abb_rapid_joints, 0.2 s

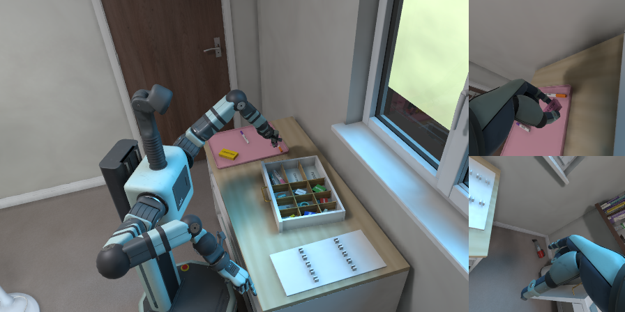R joints 160 64 38 129 72 7 -20, 441 -331 992, 1 0 -100, 97 -25 1, 61, tips 13 -11 103, 12 90 104, 5 37 62, -8 34 55. L joints 134 27 -36 101 16 7 36, 385 623 859, 2 10 -100, -19 -98 -10, 7, tips 13 -25 104, 13 -53 105, 5 -38 53, -8 -36 47. Torso joints 671. Base. Camera 680 -967 2025, -25 76 -60, 96 25 -9
T_ROB_R: MoveAbsJ [159.7,63.7,37.8,128.8,71.6,6.8,-19.7], vmax, fine, tool0;
T_ROB_R: g_MoveTo 61.1;
T_ROB_R: Set_thumb [12.6,-10.6,103.2];
T_ROB_R: Set_index [12.5,89.5,103.6];
T_ROB_R: Set_middle [5.3,36.7,62.0];
T_ROB_R: Set_ring [-8.3,33.6,55.4];
T_ROB_L: MoveAbsJ [134.2,26.8,-35.6,101.4,15.9,6.9,36.1], vmax, fine, tool0;
T_ROB_L: g_MoveTo 7.5;
T_ROB_L: Set_thumb [12.7,-25.3,104.3];
T_ROB_L: Set_index [13.0,-52.8,105.1];
T_ROB_L: Set_middle [5.5,-37.9,53.1];
T_ROB_L: Set_ring [-8.3,-35.7,46.8];
Set_torso [670.5];
Set_base [0.0,0.0,0.0];

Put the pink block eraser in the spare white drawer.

T_ROB_R: MoveAbsJ [159.7,63.7,37.8,128.8,71.6,6.7,-19.7], vmax, fine, tool0;
T_ROB_R: g_MoveTo 61.0;
T_ROB_R: Set_thumb [12.7,-10.2,103.3];
T_ROB_R: Set_middle [5.3,36.7,61.9];
T_ROB_R: Set_ring [-8.3,34.1,55.0];
T_ROB_L: MoveAbsJ [132.1,22.9,-30.8,101.5,16.4,8.3,36.3], vmax, fine, tool0;
T_ROB_L: g_MoveTo 0.0;
T_ROB_L: Set_thumb [13.7,-36.7,101.2];
T_ROB_L: Set_index [14.0,-42.0,102.3];
T_ROB_L: Set_middle [5.5,-37.9,53.0];
T_ROB_L: Set_ring [-8.3,-35.8,46.7];
Set_base [0.0,0.1,0.0];
